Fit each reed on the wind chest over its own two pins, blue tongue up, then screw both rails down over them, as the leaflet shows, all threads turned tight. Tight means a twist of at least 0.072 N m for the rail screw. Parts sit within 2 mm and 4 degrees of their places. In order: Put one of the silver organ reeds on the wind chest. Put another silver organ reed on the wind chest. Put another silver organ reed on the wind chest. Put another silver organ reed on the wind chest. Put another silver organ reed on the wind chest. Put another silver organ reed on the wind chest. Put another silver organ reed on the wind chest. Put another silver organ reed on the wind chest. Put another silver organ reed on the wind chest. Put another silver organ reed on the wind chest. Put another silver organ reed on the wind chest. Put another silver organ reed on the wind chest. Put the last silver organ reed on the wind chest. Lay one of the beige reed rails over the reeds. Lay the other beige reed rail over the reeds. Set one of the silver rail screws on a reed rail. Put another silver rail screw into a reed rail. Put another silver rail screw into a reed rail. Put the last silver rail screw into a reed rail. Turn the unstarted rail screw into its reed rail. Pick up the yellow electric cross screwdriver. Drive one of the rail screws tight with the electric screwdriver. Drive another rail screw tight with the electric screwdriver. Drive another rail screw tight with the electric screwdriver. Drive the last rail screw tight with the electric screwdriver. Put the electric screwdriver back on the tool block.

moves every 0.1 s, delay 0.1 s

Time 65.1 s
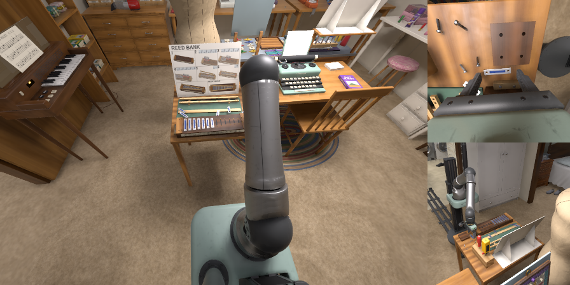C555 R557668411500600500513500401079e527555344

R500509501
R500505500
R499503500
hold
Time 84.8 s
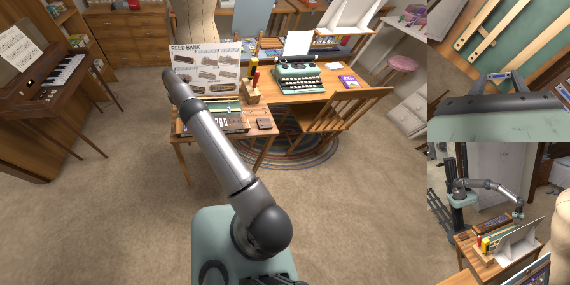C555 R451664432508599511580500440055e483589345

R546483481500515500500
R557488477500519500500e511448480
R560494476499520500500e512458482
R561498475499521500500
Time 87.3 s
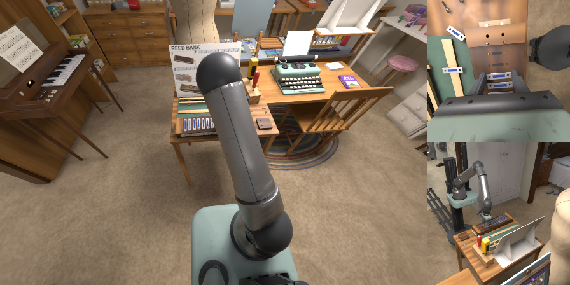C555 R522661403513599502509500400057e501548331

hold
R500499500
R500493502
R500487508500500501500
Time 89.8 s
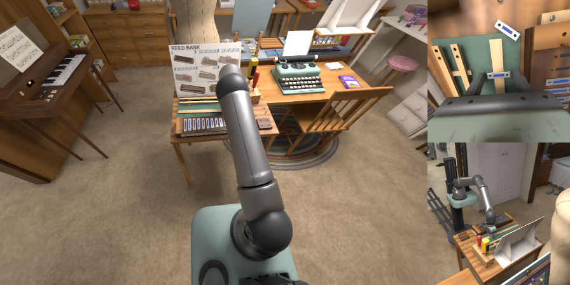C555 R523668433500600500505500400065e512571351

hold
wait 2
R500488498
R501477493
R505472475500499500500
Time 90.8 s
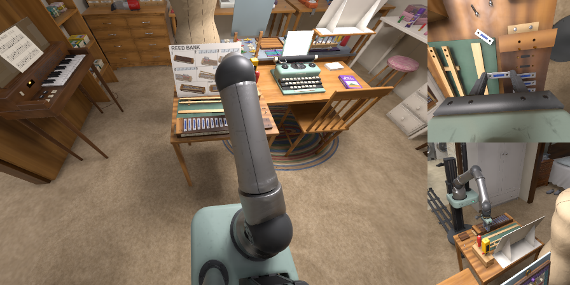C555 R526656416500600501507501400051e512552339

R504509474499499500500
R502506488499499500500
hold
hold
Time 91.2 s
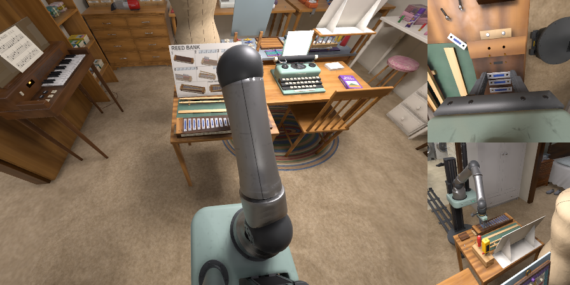C555 R528659403500600500509500400051e513545333

hold
R500502500
R500505500500499499500
R500506500
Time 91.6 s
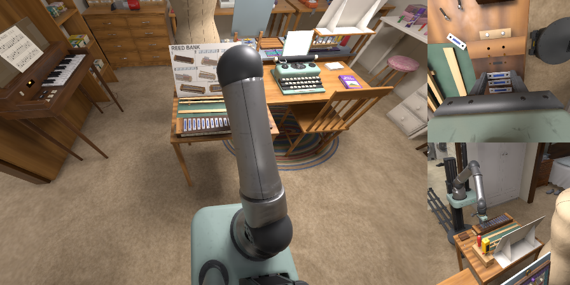C555 R528660403500600500509500400051e513546333

R500505500
R500503500
hold
hold
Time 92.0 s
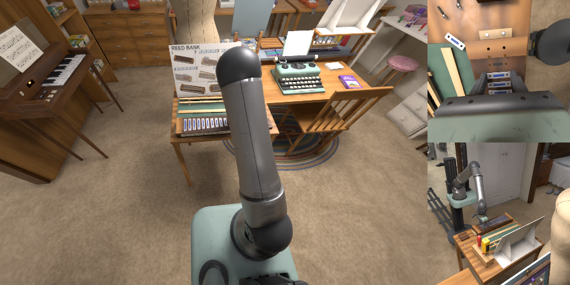C555 R528662403501600500510500400051e512547334

R500500500500500500510
R500500500500500500507
hold
hold
R500499500
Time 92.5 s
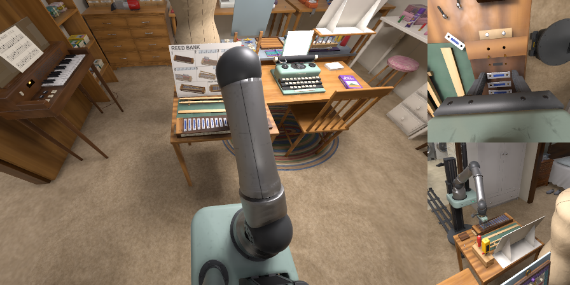C555 R528662403501600500510500400058e512547334

R501492501500501501500
R503484505499504501497
R512480518497514504500
R520482532495525507500
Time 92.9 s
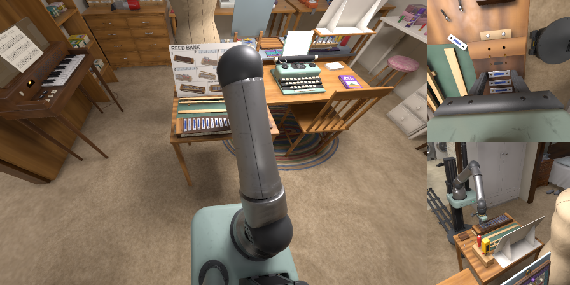C555 R528658404500600500507500400055e513546333

R527489541493532509500
R527498542492533509500
R524512537492529507500
R519522530493523505500
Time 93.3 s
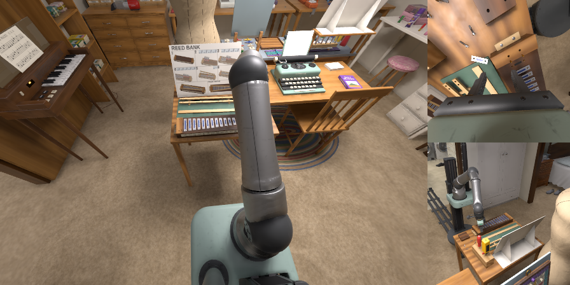C555 R539653420486599493465488407055e522558345

R511524518496514503500
R504519507498505502500
R500510501500501501500
hold
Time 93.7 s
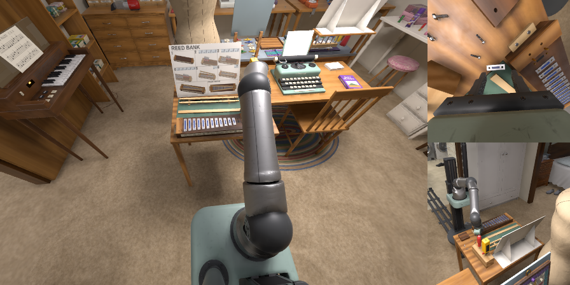C555 R544662428479597489446479419055e530574354

R500500500
hold
R500501500
R500505500501500501500
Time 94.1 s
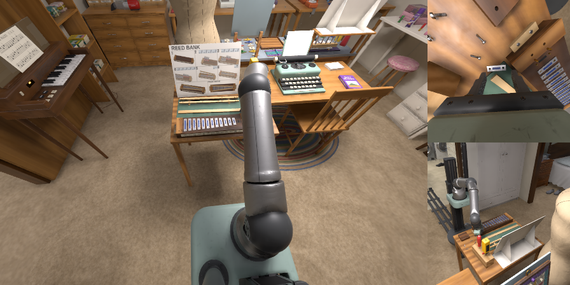C555 R544663428479597489446479419055e530574354

R500510500501501503500
R500513500
R500513500
R500510500
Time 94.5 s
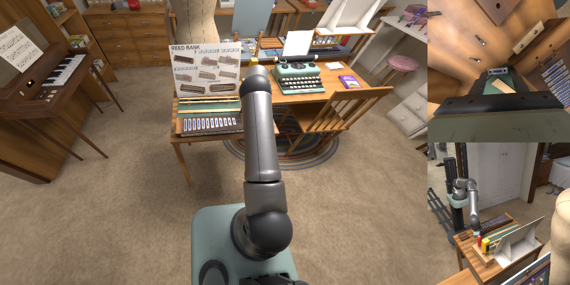C555 R544667428476597490446478419055e531575355

R501505500
R500502500
hold
R500500500500500500483
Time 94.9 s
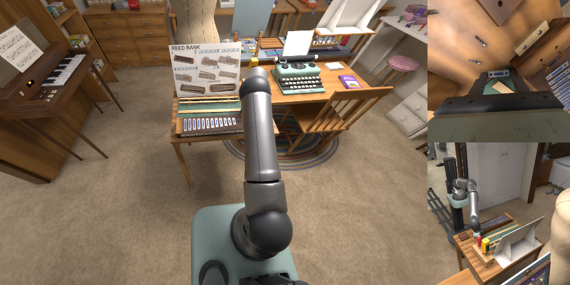C555 R544669428476597490445478419055e531577355

R500500500
hold
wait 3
R500488500
R499473498501498499500
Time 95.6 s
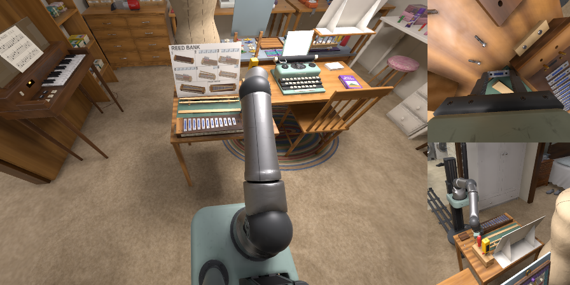C555 R544669428476597490445479419048e531577355

R496457491503493497500e486469485
R492451482504486494500
R487463469507476488500
R483485459508467484500
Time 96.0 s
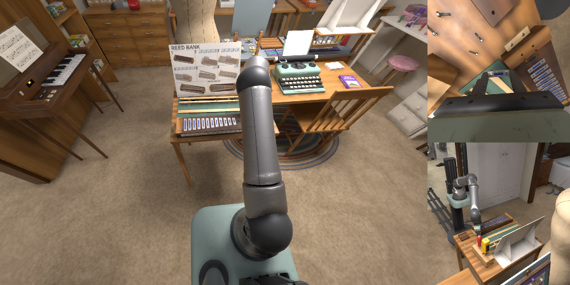C555 R543653424481598492454484413048e526563349

R480506456506464482500
R483519460504467482500
R489524473502478488500
R494522487500490494500
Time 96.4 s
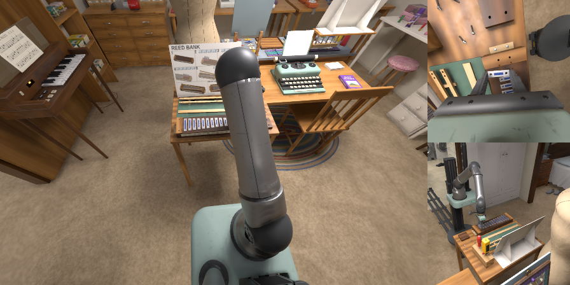C555 R535653407508600500500500400048e510546333

R499514496
R499505499500499499500
hold
hold
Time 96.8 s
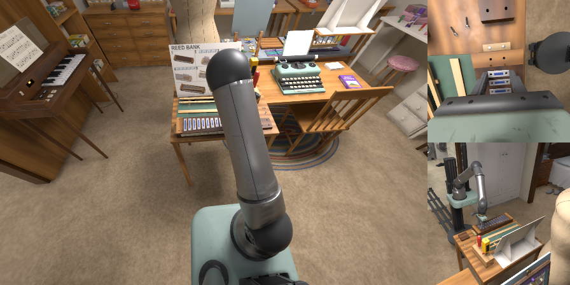C555 R534659403514599501509500400048e507547332

R500502500
R499504500500501500500
R499505500
R500505500
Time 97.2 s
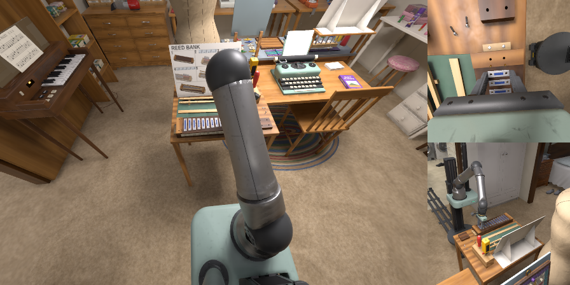C555 R533660403514599501508500400048e506548333

hold
hold
hold
R500500500500500500510
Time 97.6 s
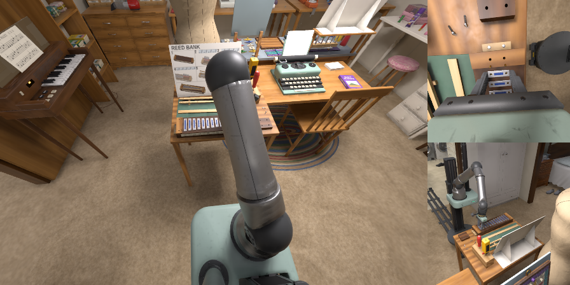C555 R533661403514599501508500400048e506548333

R500500500500500500507
hold
hold
R499496501
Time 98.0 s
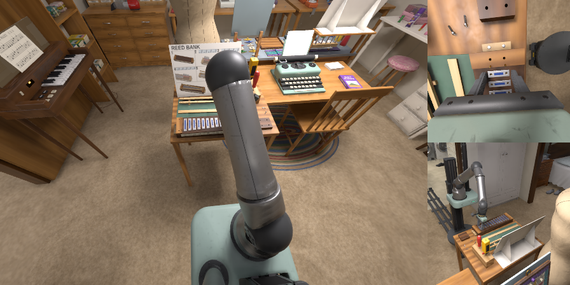C555 R533661403514599501508500400055e506548333

R497487503
R487486515501500501490
R470494534502501503500
R459503546503501504491
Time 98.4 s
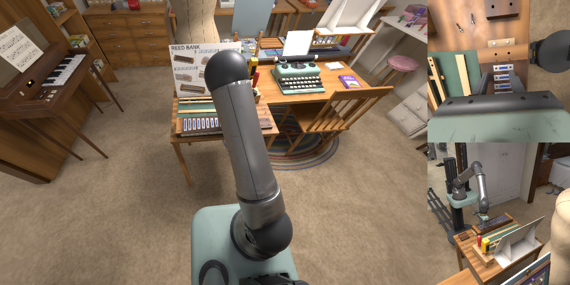C555 R529657409513599502508501400045e506548333

R457506548503501505500
R457505548503501505490
R457506549503501505500
R458506547503501505500
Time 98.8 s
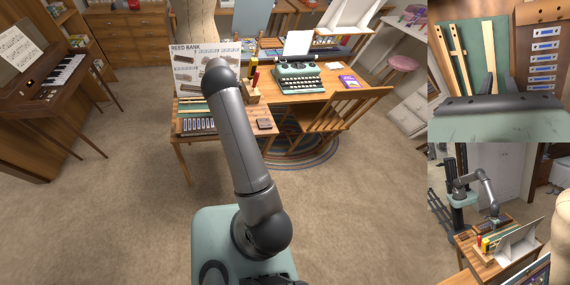C555 R510659430506600506506505400026e503561342

R461505545503501504500
R466504539503501504500
R475504528503500503500
R486502517502500502500
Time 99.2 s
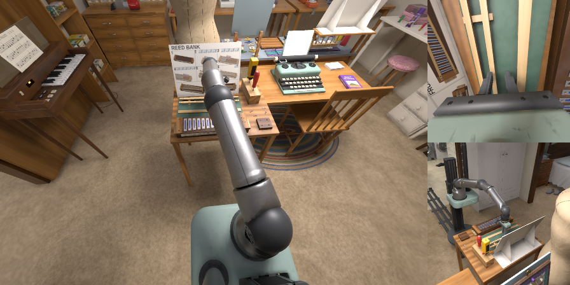C555 R495661447501600509504509401026e503583353

hold
hold
hold
R500500501
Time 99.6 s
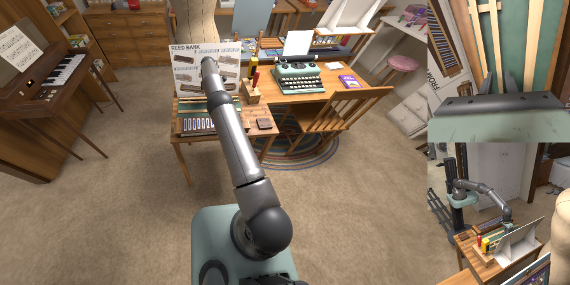C555 R492661450500599510504510401026e505590356

hold
hold
R500507500
R500513500
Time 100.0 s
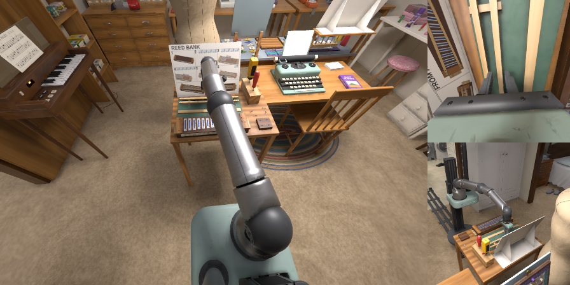C555 R492661451500599510504510401026e505591356

R500514500
R500510500
R500506500
R500503500
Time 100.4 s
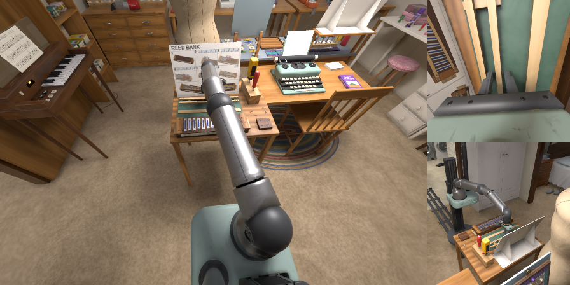C555 R492666450500599510504510401026e505593356

hold
R500501500
R500500500500500500474
hold
hold
